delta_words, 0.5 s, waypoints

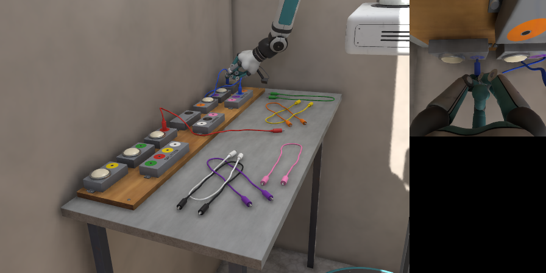R 82 390 1578, -72 60 34, -69 -66 -31, 20, tips 0 22 113, -5 5 130, 4 9 144, 15 -17 85, -11 -1 145. Base. Camera 473, -2 38 92, 100 5 0

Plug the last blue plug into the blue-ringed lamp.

R left 3 down 1 away 1 tipright 1 close 3t500502497i490500489m494496496r497500508l508505494 B500500499
